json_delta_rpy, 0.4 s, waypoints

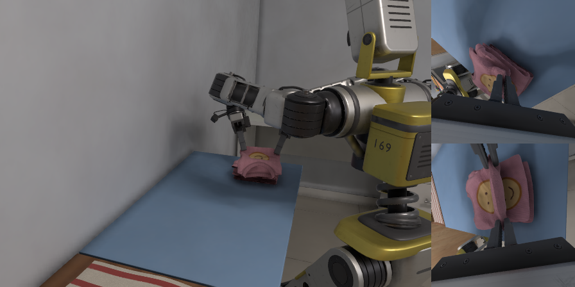R 394 54 81, -25 52 -82, 73 -46 -51, 7. L 465 157 83, -57 0 -82, 73 -46 -51, 6. Base. Camera -566 685 492, 88 -35 -32, -37 -93 2

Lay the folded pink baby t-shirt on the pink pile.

{"right": {"position": {"x": 13.5, "y": -8.8, "z": -13.8}, "rotation": {"roll": -0.5, "pitch": -1.2, "yaw": -0.5}, "grip": 0.04}, "left": {"position": {"x": 14.3, "y": -8.2, "z": -15.8}, "rotation": {"roll": -0.5, "pitch": -1.4, "yaw": 0.0}, "grip": 0.05}, "base": {"forward": 0.1, "left": 0.0, "turn_left": 0.0}}
